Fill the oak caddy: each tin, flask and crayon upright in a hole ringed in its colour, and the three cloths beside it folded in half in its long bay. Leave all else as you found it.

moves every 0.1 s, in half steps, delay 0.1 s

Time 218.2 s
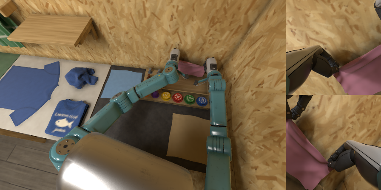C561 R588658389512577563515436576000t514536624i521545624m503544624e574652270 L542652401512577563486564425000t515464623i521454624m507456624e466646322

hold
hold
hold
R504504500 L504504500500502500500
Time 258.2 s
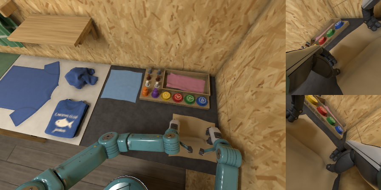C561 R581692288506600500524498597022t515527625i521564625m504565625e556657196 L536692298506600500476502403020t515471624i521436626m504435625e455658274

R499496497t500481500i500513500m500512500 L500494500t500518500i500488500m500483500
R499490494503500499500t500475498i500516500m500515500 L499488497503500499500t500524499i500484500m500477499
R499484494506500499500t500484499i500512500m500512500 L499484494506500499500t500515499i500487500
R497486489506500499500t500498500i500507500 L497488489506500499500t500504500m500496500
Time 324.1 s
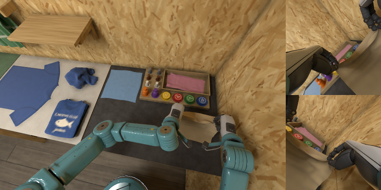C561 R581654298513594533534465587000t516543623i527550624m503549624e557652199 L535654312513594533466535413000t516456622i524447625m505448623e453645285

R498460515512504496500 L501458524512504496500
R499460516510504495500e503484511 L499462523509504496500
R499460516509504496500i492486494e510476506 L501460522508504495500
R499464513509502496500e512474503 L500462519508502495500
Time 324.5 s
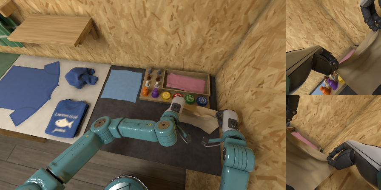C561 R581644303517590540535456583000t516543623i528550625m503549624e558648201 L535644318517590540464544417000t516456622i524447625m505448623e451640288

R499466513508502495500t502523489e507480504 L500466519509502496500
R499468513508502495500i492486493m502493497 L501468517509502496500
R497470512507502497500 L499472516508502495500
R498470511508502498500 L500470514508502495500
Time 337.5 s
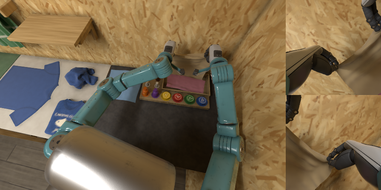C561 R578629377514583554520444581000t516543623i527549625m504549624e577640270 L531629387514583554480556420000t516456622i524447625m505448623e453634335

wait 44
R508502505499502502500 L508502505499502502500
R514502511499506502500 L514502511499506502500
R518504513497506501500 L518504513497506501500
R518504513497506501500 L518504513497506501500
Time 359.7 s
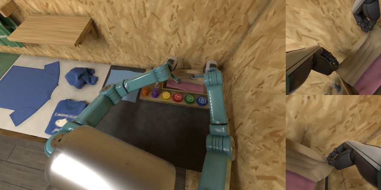C561 R585657375515593532539465585000t516543623i527549625m504549624e573646271 L538656384515593533461536415000t516456622i524447625m505448623e452644333

R497518482496502502500 L497518482496502502500
R497518482494502501500 L497518482494502501500
R497518482494502501500 L497520482493500503500
R495518482496502502500 L495518482
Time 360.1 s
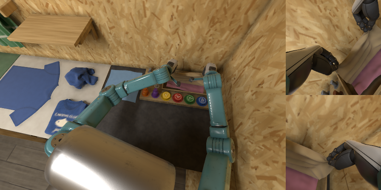C561 R584661371514595529541468585000t516543623i527549625m504549624e574650268 L537660380514595529459532415000t516456622i524447625m505448623e451646332

R495518482496502502500 L497518482496502502500
R497518482496502502500e510508488 L496518483496502502500
R499518483494500501500 L497518482494502501500
R496518483496500502500 L497518482494502501500
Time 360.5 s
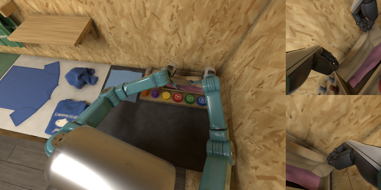C561 R584665367513596526542471586000t516543623i527549625m504549624e575652265 L536664376513596526458529414000t516456622i524447625m505448623e450649331

R496520483495502504500 L496518483496502502500
R497518482 L496518483496500502500
R497518482496500502500 L497518482496500502500
R496516483494500501500 L497516482496502502500
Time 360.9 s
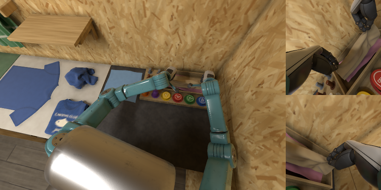C561 R583668364512597524543474586000t516543623i527549625m504549624e576654264 L535668373512597523457526414000t516456622i524447625m505448623e450651331

R496510491 L497510489
R499504497 L499504497499500502500
hold
hold
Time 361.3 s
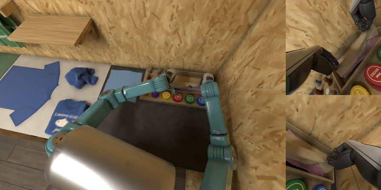C561 R582671362511597521544476587000t516543623i527549625m504549624e576656262 L535670370511597522456524413000t516456622i524447625m505448623e450652330

hold
hold
hold
R500498500
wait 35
R499506494496506502500 L497506493497502501500
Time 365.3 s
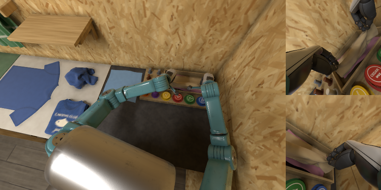C561 R582670361511597521544476587000t516543623i527549625m504549624e576655262 L535670370510597522456524413000t516456622i524447625m505448623e450652330

R497512486492510505500 L497512486493502503500e496498502
R497514486492508505500 L499514487493502503500
R498512492495506504500 L500512493496502502500
R499512494496504502500 L499512494496502502500
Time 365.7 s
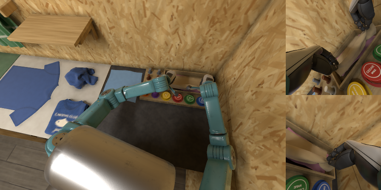C561 R582673359509598517549481585000t516543623i527549625m504549624e575656262 L535672368509598518455520413000t516456622i524447625m505448623e449652330

R499510497497504501500 L498510499497500501500
R501506503500502500500 L501506503501498498500
R501504510504498498500 L502504508507496497500
R502504515508496495500 L502504515509494496500
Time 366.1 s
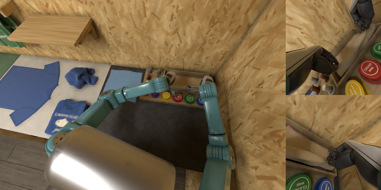C561 R582674359509598515551482584000t516543623i527549625m504549624e575656263 L535674368509598517455520413000t516456622i524447625m505448623e449653330

R503504521510494495500 L503504521511494493500
R504504524511494493500 L506502525514494492500
R504504524513494491500 L506504525516492493500
R506506525514494492500 L504506524515492495500
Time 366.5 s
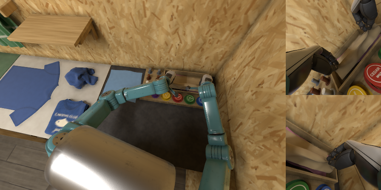C561 R583675363512597522546475585000t516543623i527549625m504549624e574657263 L535675372512596526459528413000t516456622i524447625m505448623e449654329

R506506525513494494500 L505508522513492494500
R504508524514494492500 L504510524513492494500
R504510524516494493500 L504510524513494494500
R505512522516494493500 L504512524513494494500
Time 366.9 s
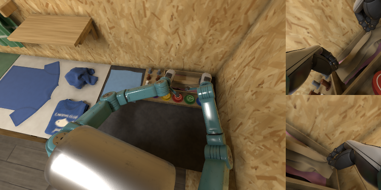C561 R584677370517593534540463584000t516543623i527549625m504549624e573659262 L537676378514592537467540415000t516456622i524447625m505448623e450656328

R504510519514494492500 L504512519513496494500
R504510517513494494500 L504510517512498496500
R503508514512496496500 L503508514511498497500
R501508513510498495500 L503508514509498496500
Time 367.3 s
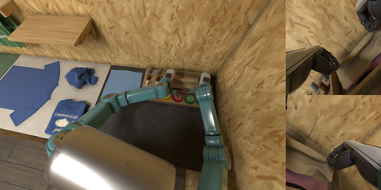C561 R585678374519589542535454581000t516543623i527549625m504549624e572660262 L537678382516588545470548417000t516456622i524447625m505448623e450657327

R501510513509498496500 L501510513509498496500
R501510513509496496500 L501510513509498496500
R504508509509498496500 L502508508508500498500
R502506508509498496500 L502508508507500497500
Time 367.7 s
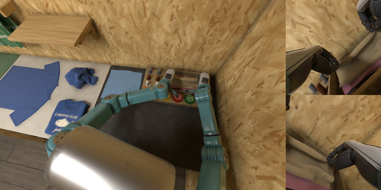C561 R585680377520584550532446578000t516543623i527549625m504549624e571662261 L538680386518584552473555421000t516456622i524447625m505448623e451658325

R501508506507498497500 L500506507
L501504503503500499500
hold
hold
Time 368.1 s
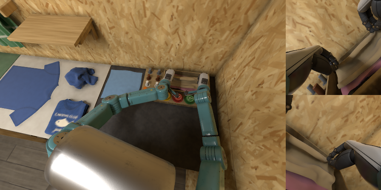C561 R586681378521582553530443576000t516543623i527549625m504549624e570663261 L538681387518582554473557422000t516456622i524447625m505448623e451659325

hold
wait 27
R499484502499500502500 L501484503498500499500
R501466503496500502500 L501468503497502501500e499482513
R501458503494500501500 L501458503496502502500e498476518
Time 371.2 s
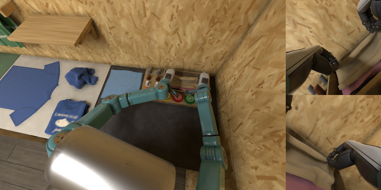C561 R585679378521583553531444577000t516543623i527549625m504549624e570662261 L538679387519582553473557422000t516456622i524447625m505448623e451659325

R501458503494500501500 L501458503494502501500e500478514
R501458503496500502500 L500460504494502501500
R502456504496500502500 L501458503496502502500
R502458504 L502458504496502502500
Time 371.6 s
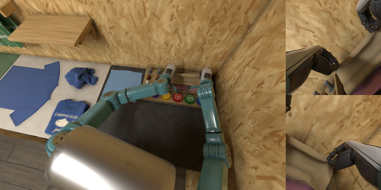C561 R586669379520585549531447579000t516543623i527549625m504549624e573656264 L538669388518585550471553421000t516456622i524447625m505448623e451653329

R501458506496500502500 L501458506494502501500
R500456507496500502500 L500458507
R501454510 L501454510497502501500
R503454511497502501500 L503454511497502501500
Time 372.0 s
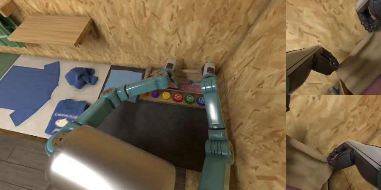C561 R586661380519586547532449580000t516543623i527549625m504549624e573652267 L538661389518586548469551420000t516456622i524447625m505448623e452649330

R503454514496502502500e501458522 L504452512497502501500
R503454514 L503452514497500501500
R501454513497500501500 L503454514496500502500
R501458510496502500500 L503458511496502502500e509466508
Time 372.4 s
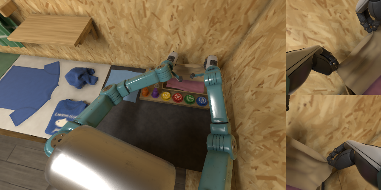C561 R586651383518587545533451581000t516543623i527549625m504549624e573644271 L539651391518587545468549419000t516456622i524447625m505448623e454643332

R503460507494502501500 L501462506e505468508
R501462503496502502500 L499464502497500501500
R500464496496502502500 L499464497494502501500
R498468492496504502500 L498466492493502503500
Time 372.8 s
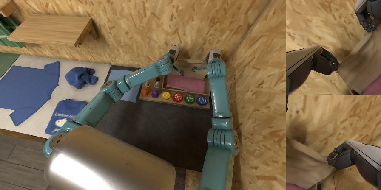C561 R587643384518589542535454582000t516543623i527549625m504549624e572637275 L539643392517589543467546418000t516456622i524447625m505448623e455637333

R497470489494504501500 L497470489493502503500
R497476486493504503500 L498476485493502503500
R498480485493502503500 L498484485
R499490490496502502500 L499490490497500501500
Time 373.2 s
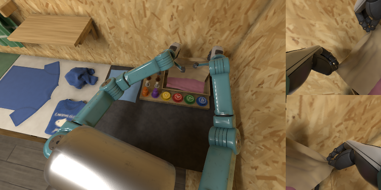C561 R586637381517591538538458583000t516543623i527549625m504549624e572633275 L539638389516591538465541416000t516456622i524447625m505448623e456633334

hold
L500500500499500502500
L500500500
hold
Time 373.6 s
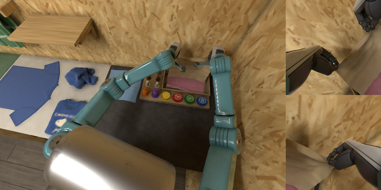C561 R586637380517591537539459583000t516543623i527549625m504549624e572633275 L539637389515591537464540416000t516456622i524447625m505448623e457632334

hold
hold
hold
hold
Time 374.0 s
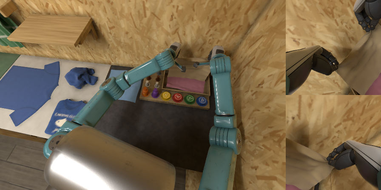C561 R586637380517591537539459583000t516543623i527549625m504549624e572633275 L539637389515591537464540416000t516456622i524447625m505448623e457632334

R498498492497502501500 L498498492497502501500
R496496481494504501500 L496496481494502501500
R495496473493504503500 L494496475493502503500
R495496471492504505500 L495496471493502503500
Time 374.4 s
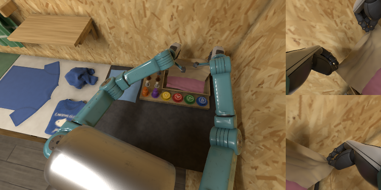C561 R585636376517593534541462583000t516543623i527549625m504549624e573633275 L538636385515593534463537415000t516456622i524447625m505448623e456632334

R494496468492504505500 L494498468493502503500
R494496468493502503500 L494498468493502503500
R495498471493502503500 L494498472493502503500
R495500473493504503500 L495498473493502503500
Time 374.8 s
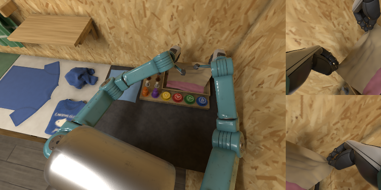C561 R584635370515595529543467584000t516543623i527549625m504549624e576635273 L537636378514594530461533414000t516456622i524447625m505448623e456633334

R495500478493504503500 L496500476493502503500
R496500481493504503500 L497500479493502503500
R497502482 L497502482495502504500
R496502483496502502500 L498502485495502504500
